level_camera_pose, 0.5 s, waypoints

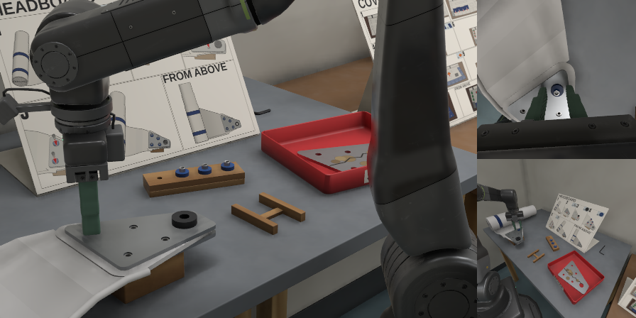R -178 456 859, 0 100 0, -21 0 98, 30. Base. Camera 530, 0 40 92, 100 -1 0
R456614465500600500479500598030 B500500500

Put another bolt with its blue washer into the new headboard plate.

R458608471500600500445500584030
